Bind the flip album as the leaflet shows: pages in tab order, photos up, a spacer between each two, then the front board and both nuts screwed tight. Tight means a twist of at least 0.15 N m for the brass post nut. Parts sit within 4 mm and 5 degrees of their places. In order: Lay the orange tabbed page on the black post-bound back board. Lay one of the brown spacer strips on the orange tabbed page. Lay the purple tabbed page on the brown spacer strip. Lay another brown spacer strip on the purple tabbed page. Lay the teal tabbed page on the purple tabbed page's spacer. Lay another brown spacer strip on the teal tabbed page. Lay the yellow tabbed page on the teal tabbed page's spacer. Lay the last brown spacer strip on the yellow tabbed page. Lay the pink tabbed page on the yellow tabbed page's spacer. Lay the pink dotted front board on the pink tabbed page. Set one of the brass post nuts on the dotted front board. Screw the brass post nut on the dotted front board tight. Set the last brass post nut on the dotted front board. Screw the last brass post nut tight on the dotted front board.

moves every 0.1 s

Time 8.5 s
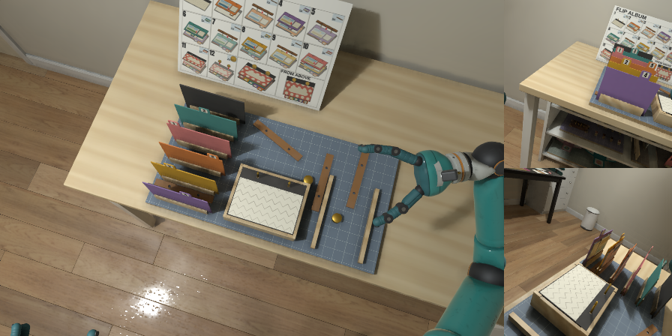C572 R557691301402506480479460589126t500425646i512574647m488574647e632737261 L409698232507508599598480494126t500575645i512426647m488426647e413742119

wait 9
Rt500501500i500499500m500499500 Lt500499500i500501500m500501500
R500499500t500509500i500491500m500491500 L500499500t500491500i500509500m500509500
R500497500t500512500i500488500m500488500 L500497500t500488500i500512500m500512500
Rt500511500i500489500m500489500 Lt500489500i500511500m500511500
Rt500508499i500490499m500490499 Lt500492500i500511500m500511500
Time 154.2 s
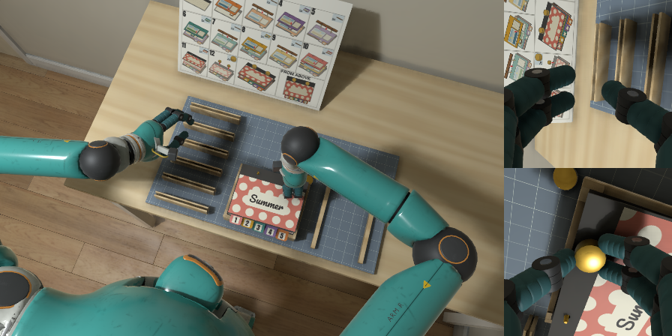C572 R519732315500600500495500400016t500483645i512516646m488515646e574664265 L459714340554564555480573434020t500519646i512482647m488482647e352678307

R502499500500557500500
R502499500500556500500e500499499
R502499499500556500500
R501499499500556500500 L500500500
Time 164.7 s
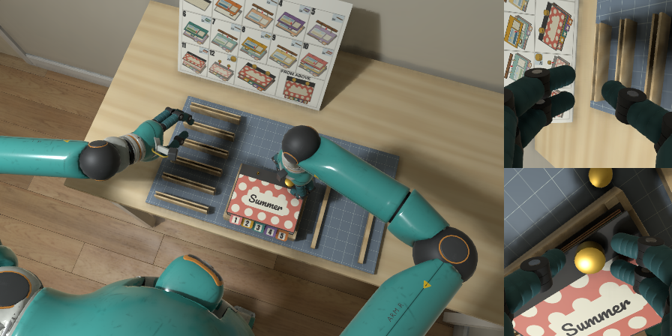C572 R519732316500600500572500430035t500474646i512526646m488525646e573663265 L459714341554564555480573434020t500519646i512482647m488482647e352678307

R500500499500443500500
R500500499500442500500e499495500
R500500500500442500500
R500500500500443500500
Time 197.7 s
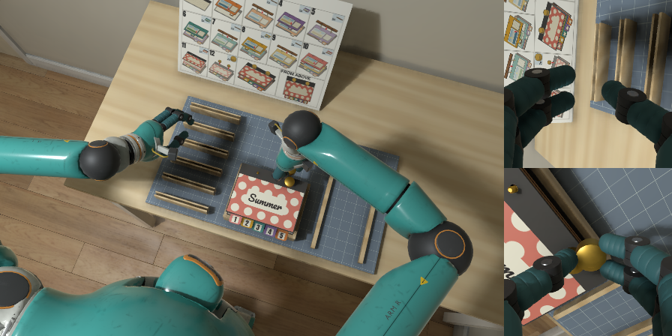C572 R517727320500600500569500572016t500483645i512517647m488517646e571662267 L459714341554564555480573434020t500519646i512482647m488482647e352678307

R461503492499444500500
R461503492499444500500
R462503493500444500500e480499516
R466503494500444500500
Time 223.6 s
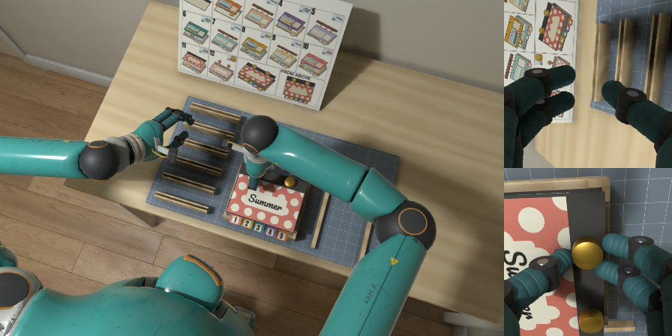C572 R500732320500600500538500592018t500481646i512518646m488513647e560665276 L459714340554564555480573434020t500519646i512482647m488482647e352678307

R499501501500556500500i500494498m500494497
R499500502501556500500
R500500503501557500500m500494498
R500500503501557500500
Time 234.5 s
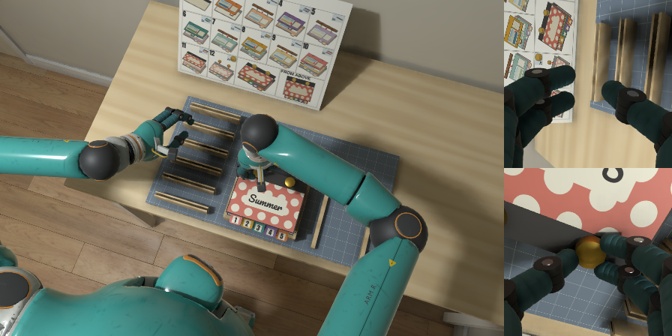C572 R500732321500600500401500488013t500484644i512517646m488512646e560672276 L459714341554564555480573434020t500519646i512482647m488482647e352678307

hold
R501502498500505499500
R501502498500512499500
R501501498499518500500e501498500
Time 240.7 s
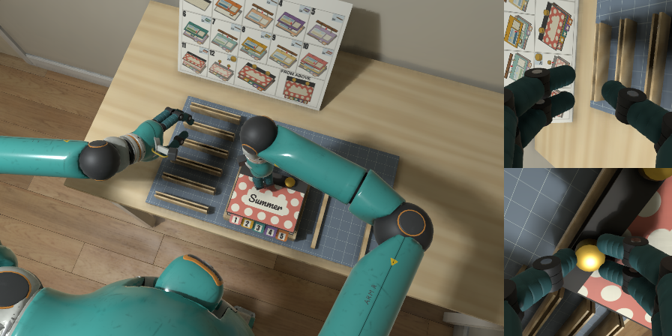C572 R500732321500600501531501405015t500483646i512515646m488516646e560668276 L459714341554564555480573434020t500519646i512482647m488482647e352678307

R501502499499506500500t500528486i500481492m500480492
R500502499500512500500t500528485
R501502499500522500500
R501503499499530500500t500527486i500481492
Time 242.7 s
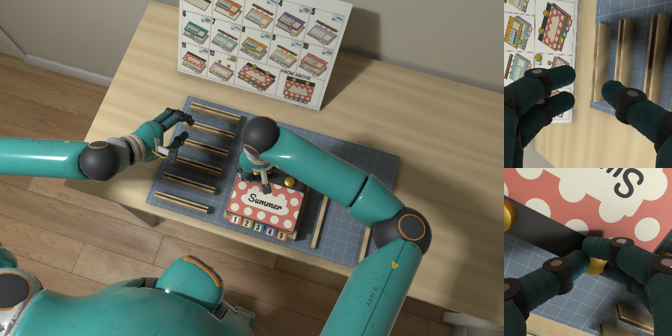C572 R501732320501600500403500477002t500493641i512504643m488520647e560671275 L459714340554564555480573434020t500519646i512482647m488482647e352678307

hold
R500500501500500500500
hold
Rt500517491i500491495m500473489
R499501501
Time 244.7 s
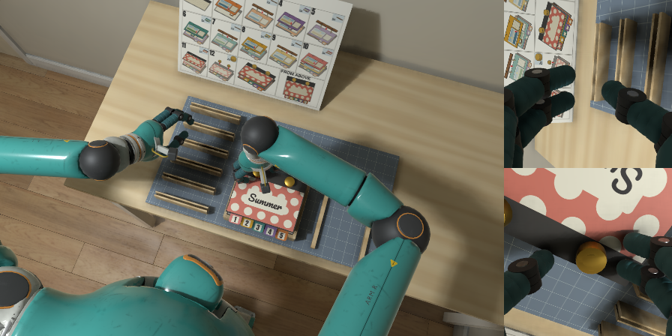C572 R500732320500600500403500477053t500463645i512537646m488530646e560672275 L459714341554564555480573434020t500519646i512482647m488482647e352678307

Rt500503500i500497500
Rt500505500i500493500
Ri500493500
R500500500i500494500
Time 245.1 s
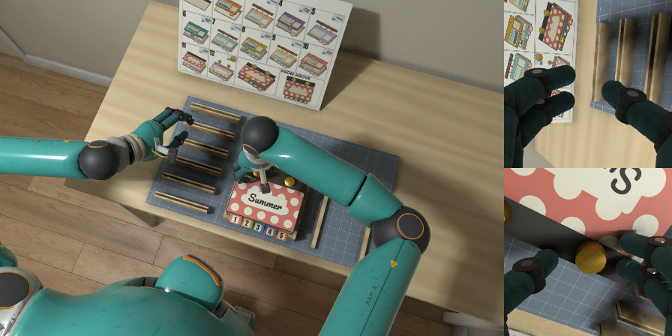C572 R500732320500600500403500478045t500468646i512531646m488530647e560672275 L459714340554564555480573434020t500519646i512482647m488482647e352677307

R500495500
R501488500i500498500
R507484498503496499500i500501500
R517484495506491499500
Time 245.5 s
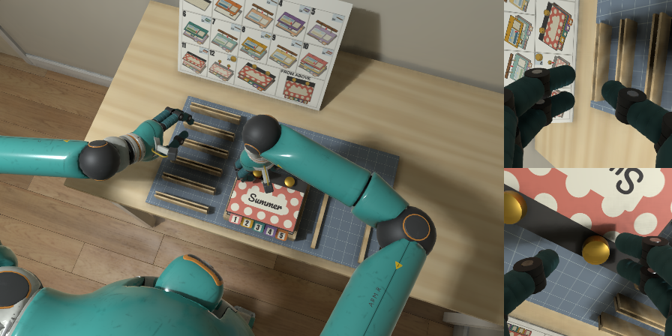C572 R502727320501600503404502473044t500468646i512529646m488531647e562669275 L459714341554564555480573434020t500519646i512482647m488482647e352677307

R531486492512484498500
R544490489517478497500i500501500
R551493487519474497500
R553494487519473497500
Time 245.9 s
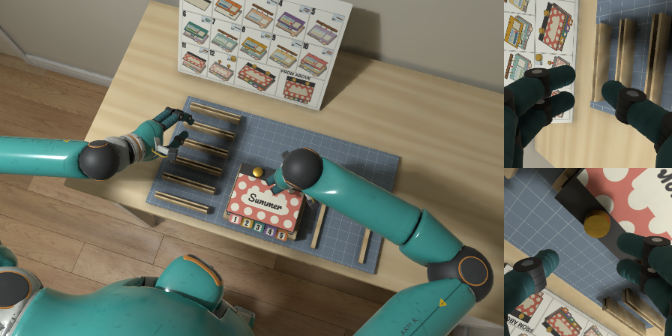C572 R518723317500597525415513449045t500468646i512530646m488531647e579665258 L459714341554564555480573434020t500519646i512482647m488482647e352677307

R553493487520472496500
R553493487520472496500
R553494486520472496500e526477418
R553495486520472496500e515471421
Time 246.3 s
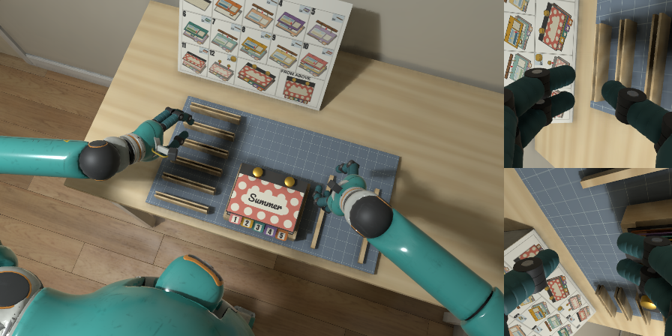C572 R541720312489585551443536427045t500468646i512530646m488531647e595659225 L459714340554564555480573434020t500519646i512482647m488482647e352678307

R547494488518476497500
R538494492515481498500
R530496494512484498500
R523498495509487498500
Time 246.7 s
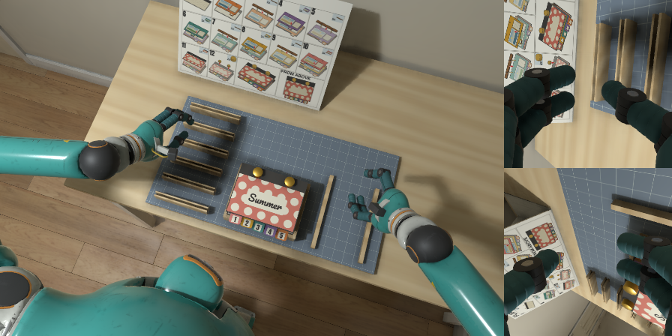C572 R559718307473572564469557424045t500468646i512530646m488531647e595649204 L459714340554564555480573434020t500519646i512482647m488482647e352678307

R518498497507491499500
R510499499505495499500
R504499500
hold
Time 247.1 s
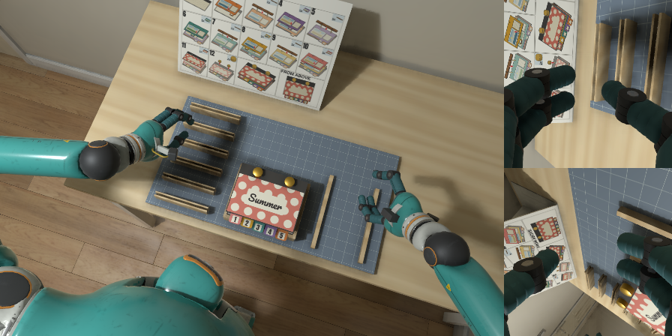C572 R562717307470568566475561425045t500468646i512530646m488531647e595648201 L459714340554564555480573434020t500519646i512482647m488482647e352678307

hold
hold
hold
hold
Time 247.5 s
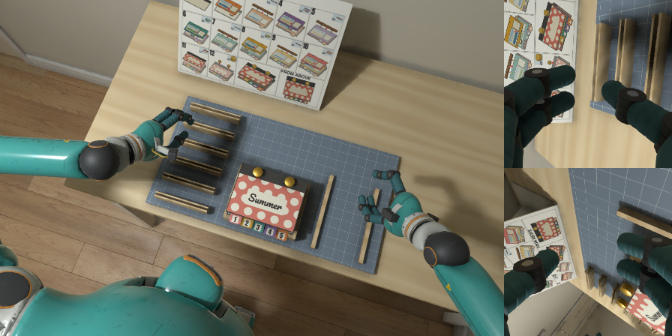C572 R562717307470568566475561425045t500468646i512530646m488531647e595648201 L459714340554564555480573434020t500519646i512482647m488482647e352678307

hold
hold
hold
hold
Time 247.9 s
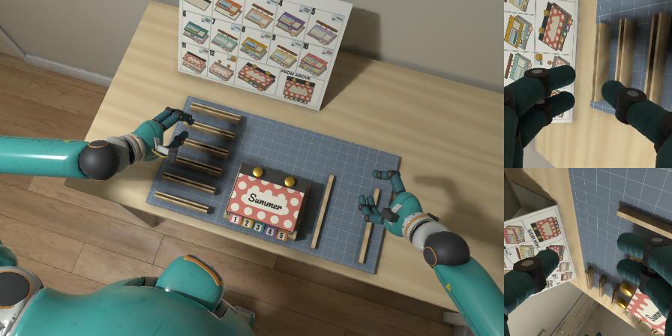C572 R562717307470568566475561425045t500468646i512530646m488531647e595648201 L459714340554564555480573434020t500519646i512482647m488482647e352678307

done
